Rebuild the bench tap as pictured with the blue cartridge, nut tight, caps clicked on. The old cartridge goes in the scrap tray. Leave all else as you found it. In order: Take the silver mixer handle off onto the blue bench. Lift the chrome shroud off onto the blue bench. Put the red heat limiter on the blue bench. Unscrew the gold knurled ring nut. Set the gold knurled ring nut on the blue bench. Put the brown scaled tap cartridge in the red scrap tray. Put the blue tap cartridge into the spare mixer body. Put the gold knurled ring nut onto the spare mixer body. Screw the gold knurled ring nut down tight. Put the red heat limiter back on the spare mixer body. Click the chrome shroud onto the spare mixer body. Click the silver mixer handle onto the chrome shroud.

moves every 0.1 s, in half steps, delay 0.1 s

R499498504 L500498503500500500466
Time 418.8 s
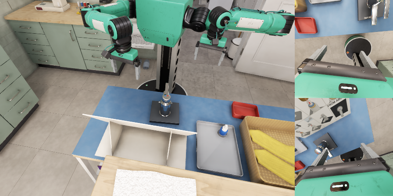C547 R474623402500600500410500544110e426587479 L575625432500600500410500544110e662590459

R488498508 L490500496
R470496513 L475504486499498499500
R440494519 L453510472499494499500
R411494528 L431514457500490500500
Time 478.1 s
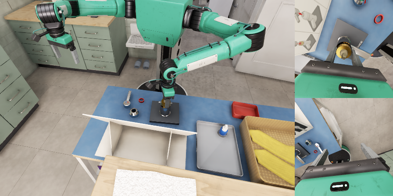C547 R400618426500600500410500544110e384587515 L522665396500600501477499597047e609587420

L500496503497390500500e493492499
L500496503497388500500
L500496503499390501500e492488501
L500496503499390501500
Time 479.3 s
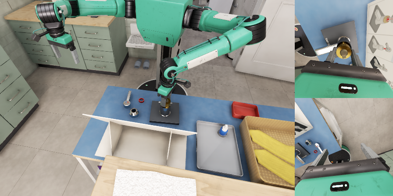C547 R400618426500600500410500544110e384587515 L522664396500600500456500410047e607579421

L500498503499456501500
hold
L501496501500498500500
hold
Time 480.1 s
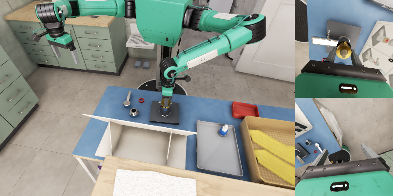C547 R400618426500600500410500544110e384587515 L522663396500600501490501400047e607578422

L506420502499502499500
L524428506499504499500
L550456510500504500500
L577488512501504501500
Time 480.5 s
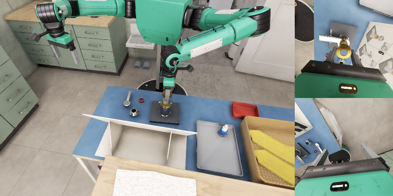C547 R400618426500600500410500544110e384587515 L524648397500600500489500401047e611572425

L593516516
L595540517501504499500e575530529
L587558516501506499500e565538526
L573572514e558558519
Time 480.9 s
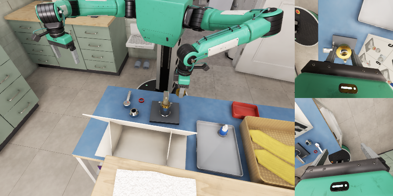C547 R400618426500600500410500544110e384587515 L542651399500600500486500401047e628577431

L564582512500504500500e549564517
L554584511499504499500e541562515
L546580511500504500500e533556514
L533562508
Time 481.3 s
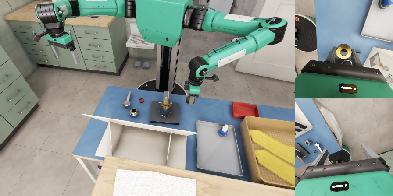C547 R400618426500600500410500544110e384587515 L556668401500600500483500402047e640589436

L519544506
L507526504499502499500
L502514504
L499506501
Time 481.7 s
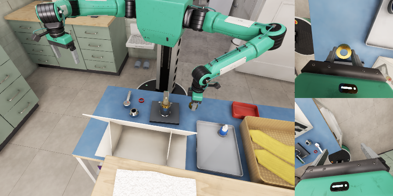C547 R400618426500600500410500544110e384587515 L561679402500600500481500402047e643595437

hold
hold
hold
L500512503
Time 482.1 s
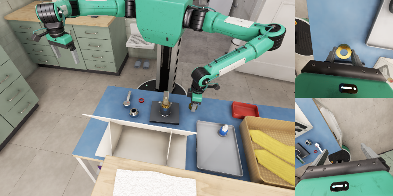C547 R400618426500600500410500544110e384587515 L561680402500600500481500402047e642595437

L499526504
L499534504
L500532503e497526495
L501524501
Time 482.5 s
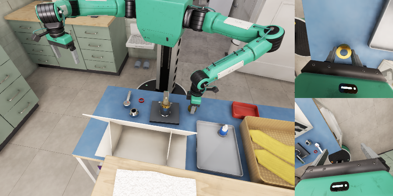C547 R400618426500600500410500544110e384587515 L561686402500600500481500402047e641597436

L500514503
L499504501
hold
hold
hold
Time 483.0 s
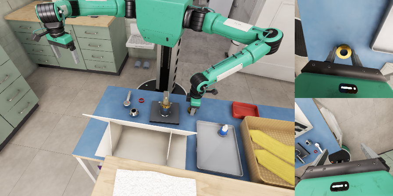C547 R400618426500600500410500544110e384587515 L561689402500600500481500402047e641600435

L500500503500500500516
hold
hold
hold
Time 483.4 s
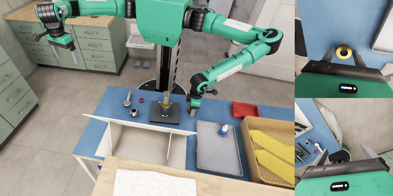C547 R400618426500600500410500544110e384587515 L561689402500600500481501402063e641600435

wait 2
L499480501
L499458501
L494430500
L486408501
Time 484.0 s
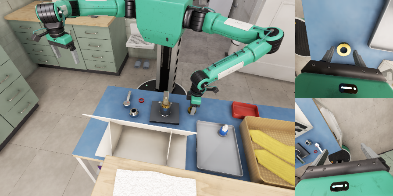C547 R400618426500600500410500544110e384587515 L561684402500600500481500402063e642599436

L469400496e482464490
L450404493500502500500e466458478
L439408491500504500500e451458470
L433414491
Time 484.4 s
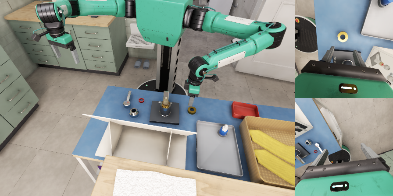C547 R400618426500600500410500544110e384586515 L553663401500600500480500402063e640593435

L421424489500502500500
L411440488
L404462487499504499500
L407482487e408478462
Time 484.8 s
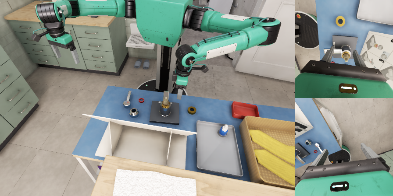C547 R400618426500600500410500544110e384587515 L536649398500600500478500402063e626585428

L429504493e429490472
L456516496e455502481
L480518498e475508489
L494512500e487506494
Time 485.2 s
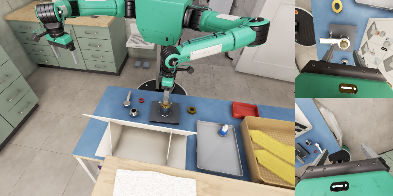C547 R400618426500600500410500544110e384587515 L522650397501600500477500403063e612582422

L499508501
L500504503
hold
hold
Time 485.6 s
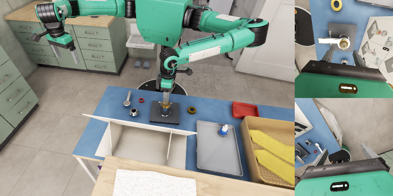C547 R400618426500600500410500544110e384587515 L522652396500600500477500403063e611583421

L501498501
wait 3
L500514503500502500483
L500532503
L500542503
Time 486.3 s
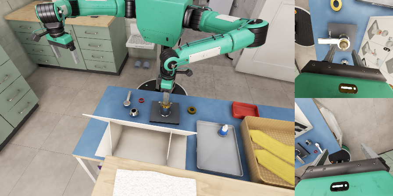C547 R400618426500600500410500544110e384587515 L522654396500600500476500403046e611584421

L501540501
L501530501
L500520503
L500508503
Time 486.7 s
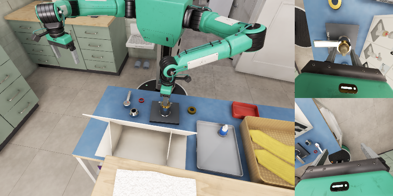C547 R400618426500600500410500544110e384587515 L522662396500600500476500403046e610587420

hold
hold
L500498503500500500460
L501498501500500500460
L501498501499500501464
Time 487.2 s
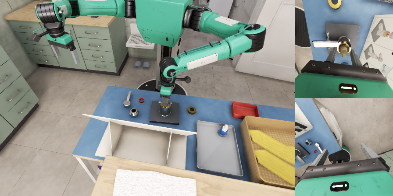C547 R400618426500600500410500544110e384587515 L522663396500600500476500403036e610588420

hold
hold
hold
L499482501
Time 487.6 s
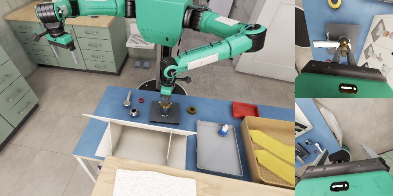C547 R400618426500600500410500544110e384587515 L522663396500600500476499403022e610588420

L499462501e497480503
L501440501
L510430501500498500500
L538440502
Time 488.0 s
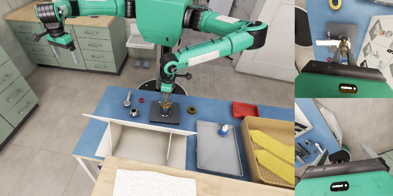C547 R400618426500600500410500544110e384587515 L522656396500600500476500403022e611585421

L568462504
L594482506
L607496506e586514542
L611506505501498499500e585518546
